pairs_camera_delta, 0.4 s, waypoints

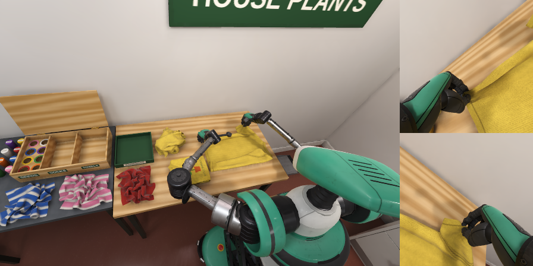R 307 -51 1255, -11 61 79, -25 -78 57, 0, tips 17 47 121, 23 59 126, 4 55 124, -12 52 122, -27 54 109. L 38 56 1174, -11 61 78, 26 78 -57, 0, tips 16 -48 120, 19 -61 126, 4 -53 124, -12 -51 122, -28 -53 109. Base. Camera 971, 10 -64 -76

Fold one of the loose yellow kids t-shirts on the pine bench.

R: position x=+11 y=+4 z=-42 rotation rx=+2.1 ry=-0.3 rz=+0.6 thumb thumb_x=+2 thumb_y=+22 thumb_z=-12 index index_x=-3 index_y=-20 index_z=-8 middle middle_x=+0 middle_y=-6 middle_z=-3 ring ring_x=+0 ring_y=+0 ring_z=+0 little little_x=-1 little_y=+1 little_z=+0 | L: position x=+5 y=+5 z=-15 rotation rx=+2.2 ry=-0.3 rz=+0.5 thumb thumb_x=+3 thumb_y=-21 thumb_z=-11 index index_x=+1 index_y=+22 index_z=-9 middle middle_x=+1 middle_y=+6 middle_z=-3 ring ring_x=+0 ring_y=+1 ring_z=+0 little little_x=+0 little_y=-1 little_z=+0 | base forward=+0 left=+0 turn_left=+0.0
